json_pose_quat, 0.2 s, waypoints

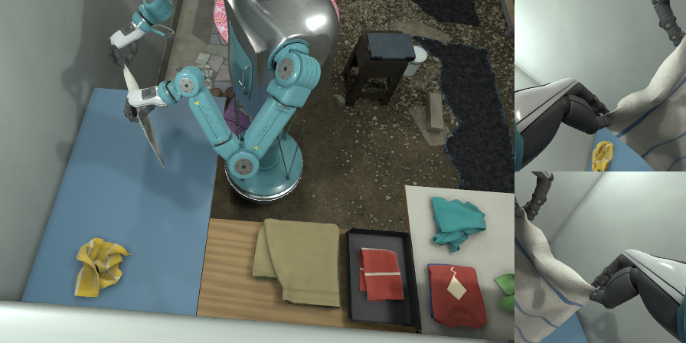R 493 -106 378, 43 9 -90, 88 19 44, 1, tips 13 31 124, 21 47 125, 2 48 126. L 495 104 378, 43 -7 -90, -89 16 -44, 0, tips 15 -35 124, 22 -50 126, 2 -49 125. Base. Camera 387 742 1213, -17 -37 -92, -92 38 2
{"right": {"position": [0.493, -0.106, 0.378], "rotation": [0.142, 0.612, 0.757, 0.176], "gripper": 0.001, "thumb": [0.013, 0.031, 0.124], "index": [0.021, 0.047, 0.125], "middle": [0.002, 0.048, 0.126]}, "left": {"position": [0.495, 0.104, 0.378], "rotation": [0.145, -0.624, 0.749, -0.170], "gripper": 0.000, "thumb": [0.015, -0.035, 0.124], "index": [0.022, -0.050, 0.126], "middle": [0.002, -0.049, 0.125]}, "base": [0.000, 0.000, 0.000]}

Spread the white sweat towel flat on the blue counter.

{"right": {"position": [0.493, -0.104, 0.377], "gripper": 0.000, "thumb": [0.019, 0.063, 0.111], "index": [0.019, 0.028, 0.115], "middle": [0.005, 0.037, 0.119]}, "left": {"position": [0.495, 0.105, 0.377], "rotation": [0.144, -0.624, 0.749, -0.171], "thumb": [0.019, -0.065, 0.111], "index": [0.018, -0.029, 0.115], "middle": [0.005, -0.040, 0.120]}, "base": [-0.023, -0.033, -0.013]}
